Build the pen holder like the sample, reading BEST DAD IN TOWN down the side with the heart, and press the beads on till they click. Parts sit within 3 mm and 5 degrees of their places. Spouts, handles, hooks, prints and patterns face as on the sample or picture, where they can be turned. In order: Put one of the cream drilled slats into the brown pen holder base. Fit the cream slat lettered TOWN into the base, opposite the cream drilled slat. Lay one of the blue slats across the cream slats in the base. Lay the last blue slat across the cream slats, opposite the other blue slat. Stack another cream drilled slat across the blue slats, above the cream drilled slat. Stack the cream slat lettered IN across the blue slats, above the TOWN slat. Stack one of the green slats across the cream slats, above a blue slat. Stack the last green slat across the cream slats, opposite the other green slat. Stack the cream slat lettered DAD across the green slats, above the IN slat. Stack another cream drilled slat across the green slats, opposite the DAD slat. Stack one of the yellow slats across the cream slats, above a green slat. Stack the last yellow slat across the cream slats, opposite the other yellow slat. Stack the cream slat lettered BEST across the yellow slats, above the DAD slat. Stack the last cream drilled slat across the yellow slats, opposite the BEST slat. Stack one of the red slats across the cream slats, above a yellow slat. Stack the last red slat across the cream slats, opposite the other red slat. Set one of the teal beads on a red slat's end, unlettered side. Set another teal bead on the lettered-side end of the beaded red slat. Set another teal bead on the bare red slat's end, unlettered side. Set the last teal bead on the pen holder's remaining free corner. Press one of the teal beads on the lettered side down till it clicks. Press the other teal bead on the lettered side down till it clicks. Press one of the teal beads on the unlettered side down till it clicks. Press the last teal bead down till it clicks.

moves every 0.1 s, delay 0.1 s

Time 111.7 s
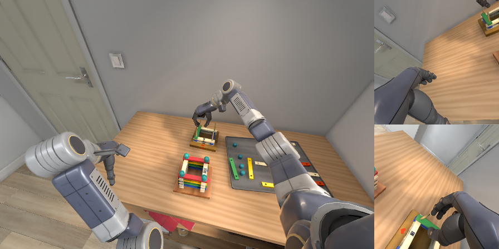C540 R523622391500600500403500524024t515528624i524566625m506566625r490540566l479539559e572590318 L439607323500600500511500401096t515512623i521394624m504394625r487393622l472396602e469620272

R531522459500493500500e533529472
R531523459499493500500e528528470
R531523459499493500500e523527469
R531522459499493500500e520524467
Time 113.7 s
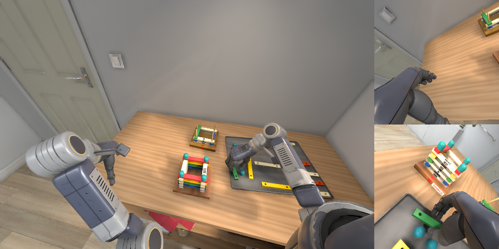C540 R558650348500600500400500500024t515528624i524566625m506566625r490540566l479539559e592617279 L439607323500600500511500401096t515512623i521394624m504394625r487393622l472396602e469620272

R502502499
R503500499
R505500499
R506499499
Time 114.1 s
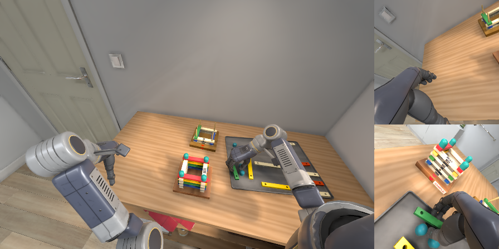C540 R560651349500600500400500500024t515528624i524566625m506566625r490540566l479539559e593617279 L439607323500600500511500401096t515512623i521394624m504394625r487393622l472396602e469620272

R506499499m500500501
hold
hold
R500500499
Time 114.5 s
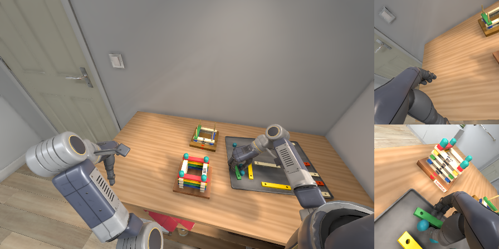C540 R562651349500600500400500500024t515528624i524566625m506566626r490540566l479539559e593617279 L439607323500600500511500401096t515512623i521394624m504394625r487393622l472396602e469620272

hold
R499500499
R496499499500498500500
R494500499500496500500
R495503499
R498506499
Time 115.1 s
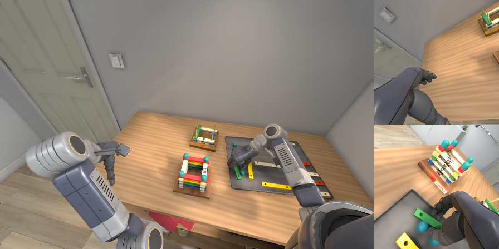C540 R560652348500600500400500496024t515528624i524566625m506566626r490540566l479539559e592617280 L439607323500600500511500401096t515512623i521394624m504394625r487393622l472396602e469620272

hold
Rm500501500
R499501499t500504500i500497500m500496500
Rt500505500i500496500m500495500
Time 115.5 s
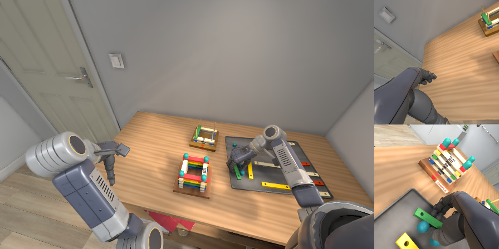C540 R560653349499600500400499496022t515528624i524566625m506564625r490540566l479539559e592617280 L439607323500600500511500401096t515512623i521394624m504394625r487393622l472396602e469620272

Rt500505500i500496500
Rt500506500i500496500m500496500
Rt500501499i500496500m500499500
Rt500503499i499500500
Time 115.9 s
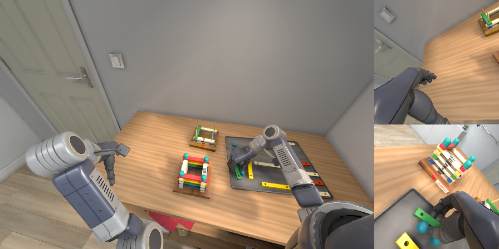C540 R560653349500600500400500496016t515530625i524561625m506560626r490540566l479539559e592617280 L439607323500600500511500401096t515512623i521394624m504394625r487393622l472396602e469620272

Rt501511497i499498499m500496498r500500499l500500499
Rt502519495i499495498m499492497r500500497l501500497
Rt502522492i499491497m499490495
Rt502521493r500500497l501501497
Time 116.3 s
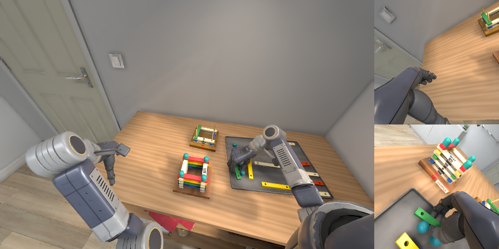C540 R560653349500600500400500496013t515533624i524561625m506560625r490540563l479539557e592617280 L439607323500600500511500401096t515512623i521394624m504394625r487393622l472396602e469620272

Rt501520493i498490497m500489495r500500497
Rr500500497l500500498
Rr500500497l500500498
R499499499
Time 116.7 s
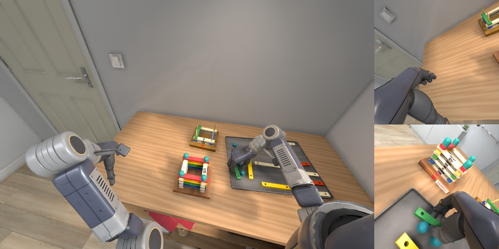C540 R560653349500600500400500496013t515533624i523561625m507560625r490540560l479540554e592617280 L439607323500600500511500401096t515512623i521394624m504394625r487393622l472396602e469620272

R499491499i499491497r500501497l500501498
R499481501
R495468508500502500500e507486514
R490459518500504500500r499501499l500501499e506479523
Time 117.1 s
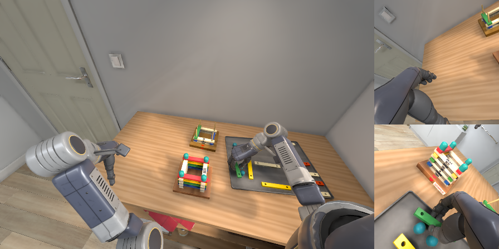C540 R559645350500600500400500497013t515533624i524561625m507560625r491541557l479541552e594614282 L439607323500600500511500401096t515512623i521394624m504394625r487393622l472396602e469620272

R485461530500506500500e500477532
R480469538500508500500e494476536
R478473542500509500500r500501499l500500499
R478473543501509500500
